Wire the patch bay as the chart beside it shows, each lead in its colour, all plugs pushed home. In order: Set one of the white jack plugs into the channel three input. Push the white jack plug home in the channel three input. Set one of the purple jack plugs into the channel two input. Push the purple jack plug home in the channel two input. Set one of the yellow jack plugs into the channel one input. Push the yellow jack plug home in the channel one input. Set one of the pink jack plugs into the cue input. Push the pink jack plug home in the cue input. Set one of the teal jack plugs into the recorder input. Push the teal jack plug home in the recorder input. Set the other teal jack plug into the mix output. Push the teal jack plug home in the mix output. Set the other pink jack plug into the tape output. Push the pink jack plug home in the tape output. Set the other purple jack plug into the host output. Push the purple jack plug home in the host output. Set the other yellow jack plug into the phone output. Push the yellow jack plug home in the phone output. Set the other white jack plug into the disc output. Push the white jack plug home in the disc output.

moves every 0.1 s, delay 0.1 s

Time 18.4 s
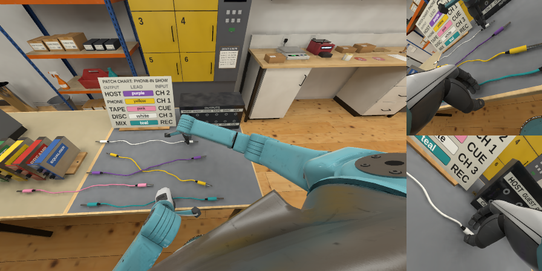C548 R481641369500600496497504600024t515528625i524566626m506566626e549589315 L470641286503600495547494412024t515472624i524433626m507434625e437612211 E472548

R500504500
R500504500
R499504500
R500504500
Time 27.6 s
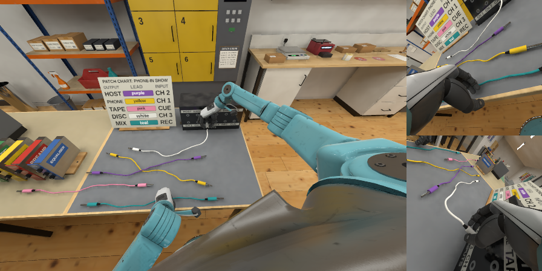C548 R507628384500600504400500492020t516529624i524564625m506565626e567571327 L470641286503600495547494412024t515472624i524433626m507434625e437612211 E472548

R501501494506491498500
R502502491509487498500
R502503490510485498500
R501503490510485498500
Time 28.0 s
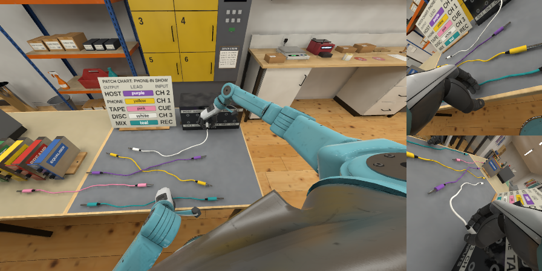C548 R507628382501599512402503481020t516529624i524564625m506565626e569571326 L470641286503600495547494412024t515472624i524433626m507434625e437612211 E472548

R501503491510485498500
R502503491510485498500t500502500i499499500m500498499
R503503491510486497500t500510498i499495499m500494498
R502502492508489498500t500503499i500498499m500498499
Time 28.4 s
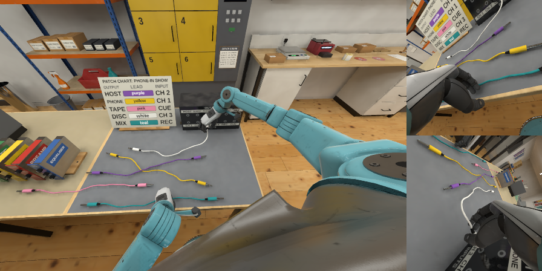C548 R508629378499596527409510461020t516530624i524564625m506564626e574573324 L470641286503600495547494412024t515472624i524433626m507434625e437612211 E472548

Rt500510497i499494498m500495498
Rt499497501i500500501m500501501
R500500500500500500500t500503500i500499500m500498500
Rt500495502i501501501m500501502
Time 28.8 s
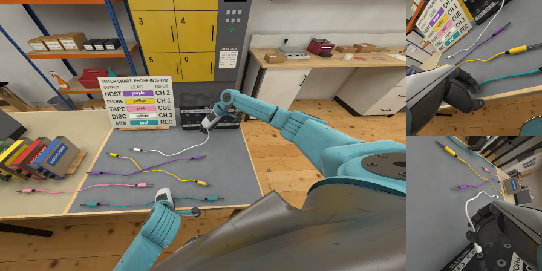C548 R508630376498594534413515453008t516537623i523560625m506560624e576573323 L470641286503600495547494412024t515472624i524433626m507434625e437612211 E472548

Rt500502501i500495500m500496501
Ri500496500
Rt500504500i500494500m500494500
Rt500505500i500494500m500494500
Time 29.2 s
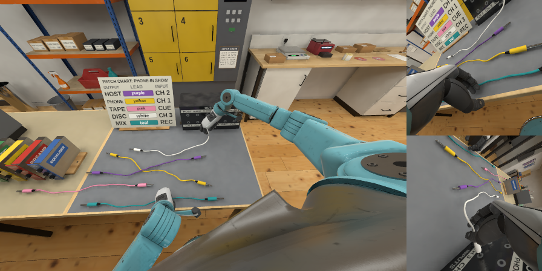C548 R508630376498594534413515453008t515536624i524559626m506558626e576573323 L470641286503600495547494412024t515472624i524433626m507434625e437612211 E472548

R500500501i500494500m500494500
Rt500504500i499492499m500498499
Rt499500500i499491499
hold
